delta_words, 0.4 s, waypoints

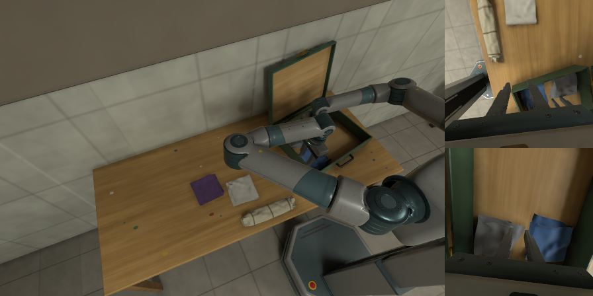R 434 1106 758, 2 100 -3, 53 -3 -85, 30. L 343 955 539, 0 100 0, -36 0 93, 46. Base. Camera 1168, -3 84 54, 100 4 0

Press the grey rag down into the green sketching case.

R right 6 down 30 near 8 tipaway 4 tipleft 3 L right 0 B500500500
